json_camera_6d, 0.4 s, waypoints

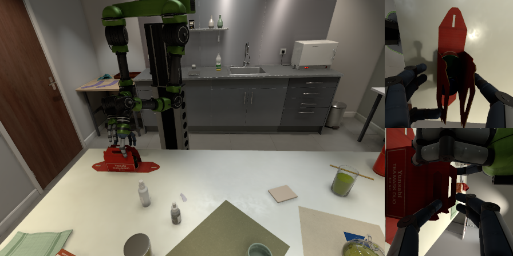R -414 72 1019, 25 77 -59, 6 -62 -79, 25, tips 0 -22 146, 12 21 147, -12 21 147. L -333 109 1014, 5 86 50, -10 50 -86, 83, tips 0 51 145, 12 -50 147, -12 -50 147. Base. Camera 1605, -5 -87 -50
{"right": {"position": [-0.414, 0.072, 1.019], "rotation": [0.967, -0.164, 0.197, 0.056, -0.616, -0.786], "gripper": 0.025, "thumb": [0.000, -0.022, 0.146], "index": [0.012, 0.021, 0.147], "middle": [-0.012, 0.021, 0.147]}, "left": {"position": [-0.333, 0.109, 1.014], "rotation": [0.994, 0.005, -0.108, -0.095, 0.504, -0.859], "gripper": 0.083, "thumb": [0.000, 0.051, 0.145], "index": [0.012, -0.050, 0.147], "middle": [-0.012, -0.050, 0.147]}, "base": [0.000, 0.000, 0.000]}

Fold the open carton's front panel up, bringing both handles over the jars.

{"right": {"position": [-0.414, 0.072, 1.020], "rotation": [0.967, -0.164, 0.197, 0.056, -0.616, -0.786], "gripper": 0.025, "thumb": [0.000, -0.022, 0.145], "index": [0.012, 0.021, 0.146], "middle": [-0.012, 0.021, 0.146]}, "left": {"position": [-0.333, 0.109, 1.014], "rotation": [0.994, 0.003, -0.109, -0.095, 0.504, -0.858], "gripper": 0.070, "thumb": [0.000, 0.050, 0.146], "index": [0.012, -0.036, 0.147], "middle": [-0.012, -0.036, 0.147]}, "base": [0.000, 0.000, 0.000]}
